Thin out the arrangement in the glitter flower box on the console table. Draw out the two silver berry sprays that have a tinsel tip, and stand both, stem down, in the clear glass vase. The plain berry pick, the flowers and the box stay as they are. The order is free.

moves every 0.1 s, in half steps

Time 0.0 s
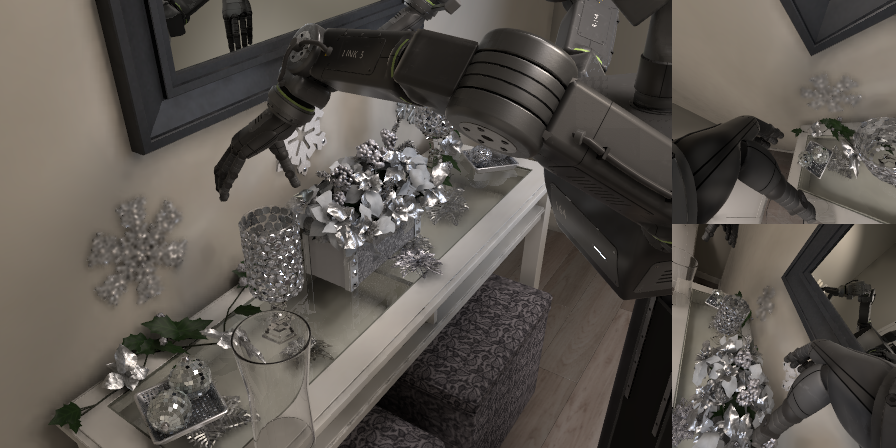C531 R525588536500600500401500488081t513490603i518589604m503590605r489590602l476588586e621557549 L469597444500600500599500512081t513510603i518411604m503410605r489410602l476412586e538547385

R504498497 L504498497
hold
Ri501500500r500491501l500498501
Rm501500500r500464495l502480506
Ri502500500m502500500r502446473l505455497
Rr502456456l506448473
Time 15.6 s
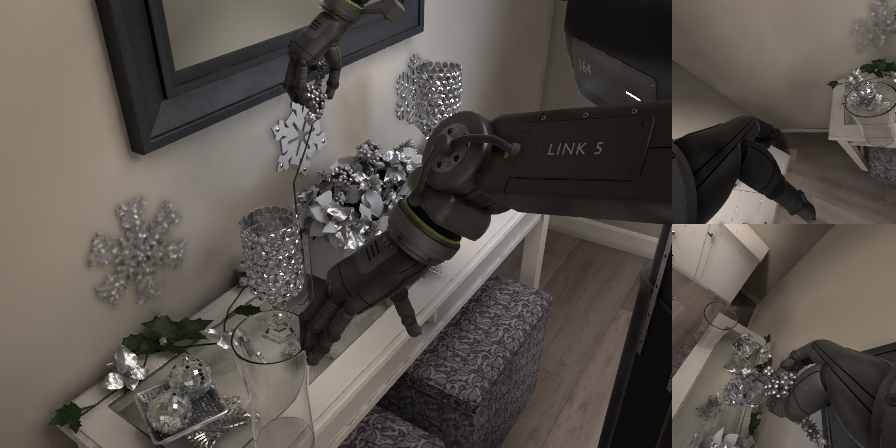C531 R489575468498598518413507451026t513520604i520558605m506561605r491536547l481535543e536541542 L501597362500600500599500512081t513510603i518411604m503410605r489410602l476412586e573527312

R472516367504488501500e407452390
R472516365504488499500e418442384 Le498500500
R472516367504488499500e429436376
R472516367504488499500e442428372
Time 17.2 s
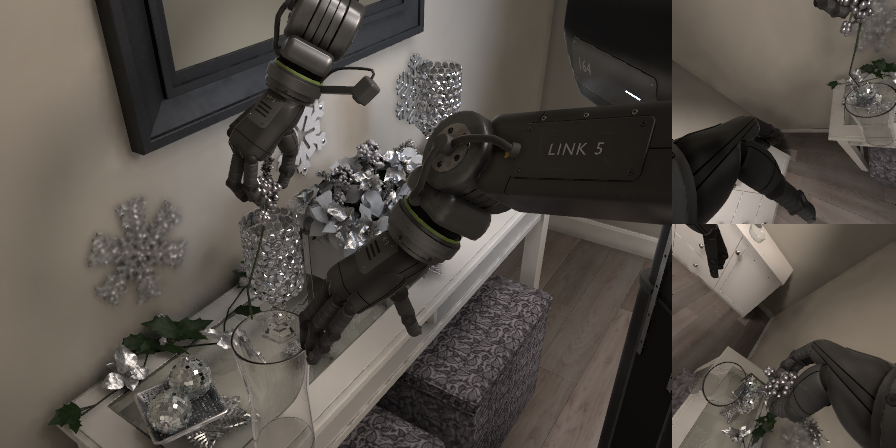C531 R476581412495597525423512438026t513520604i520557605m506561605r491536547l481535543e513525489 L501597362500600500599500512081t513510603i518411604m503410605r489410602l476412586e573527312

hold
R503500504
R501500506
hold
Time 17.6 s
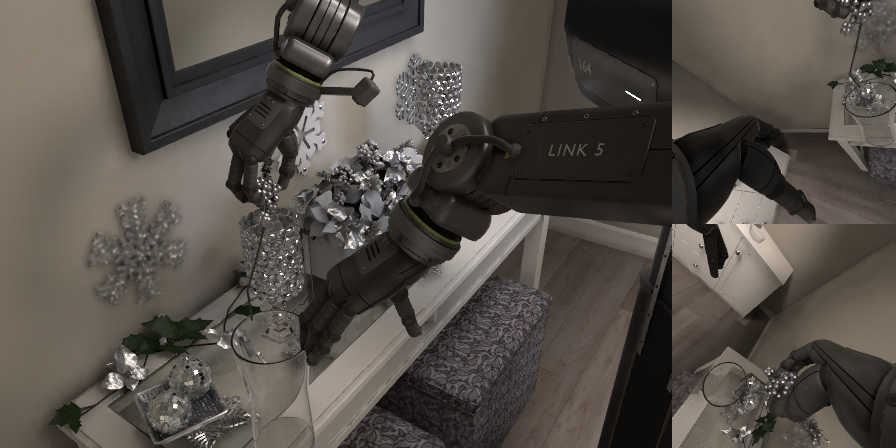C531 R476582412495597525423512438026t513520604i520557605m506561605r491536547l481535543e513525489 L501597362500600500599500512081t513510603i518411604m503410605r489410602l476412586e573527312

hold
hold
hold
R502514502
R500534502500500498500
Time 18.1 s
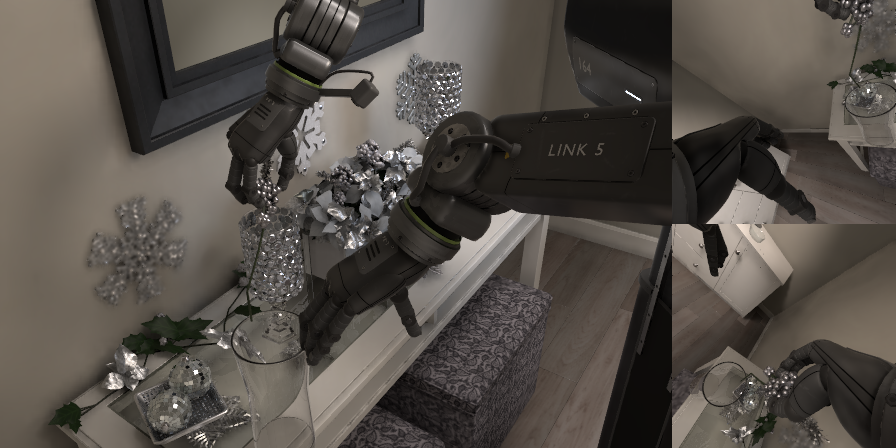C531 R476583412495597525423512438026t513520604i520557605m506561605r491536547l481535543e513525489 L501597362500600500599500512081t513510603i518411604m503410605r489410602l476412586e573527312

R496560501t502517495
R492580499499500496500
R489592496499500496500
R491600495499500496500e500554478
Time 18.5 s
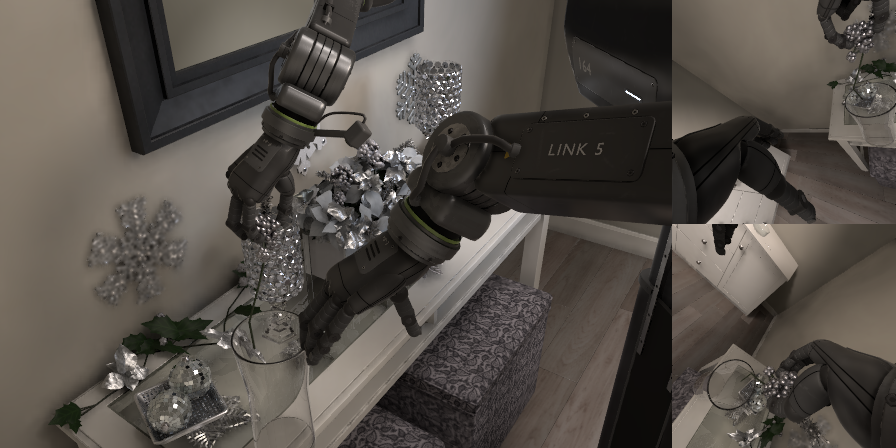C531 R474596411498597525423514438026t513520604i520557605m506561605r491536547l481535543e512532487 L501597362500600500599500512081t513510603i518411604m503410605r489410602l476412586e573527312

R491602495499500496500
R491604497
R493606497497500496500
R491604497
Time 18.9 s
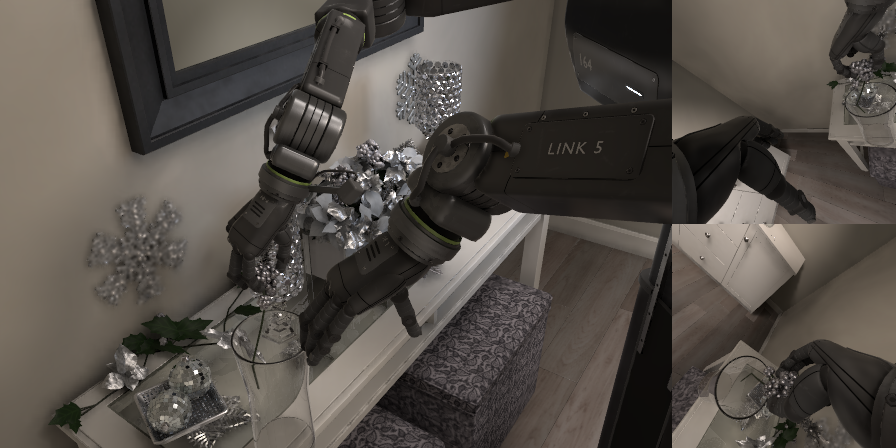C531 R472614410500597525423516438026t513520604i520558605m506561605r491536547l481535543e513542483 L501597362500600500599500512081t513510603i518411604m503410605r489410602l476412586e572527312

R494598499498500498500
R496590501e510554472
R500578502
R502566502
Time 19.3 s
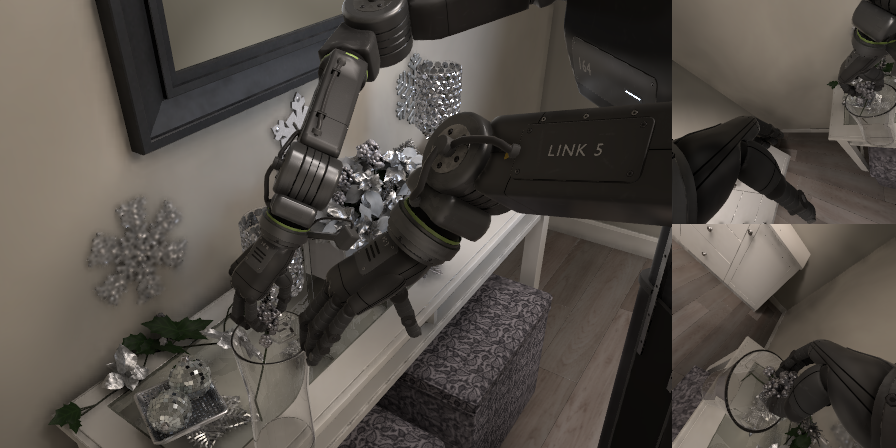C531 R471628410501597525423517438026t513520604i520558605m506561605r491536547l481535543e515552479 L501597362500600500599500512081t513510603i518411604m503410605r489410602l476412586e573527312

R502554502
R502548502
R503542504
R503536504500500500500
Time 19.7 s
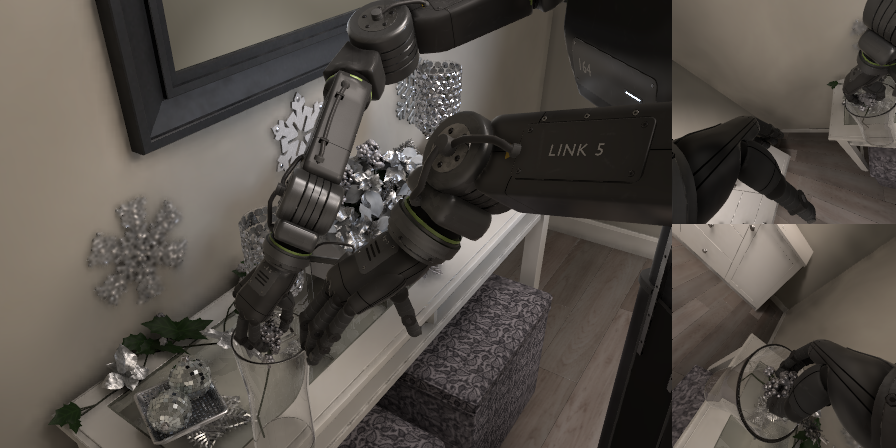C531 R471637409501597524423516438026t513520604i520558605m506561605r491536547l481535543e516557476 L501597362500600500599500512081t513510603i518411604m503410605r489410602l476412586e573528312

R502522502
hold
hold
R503500504
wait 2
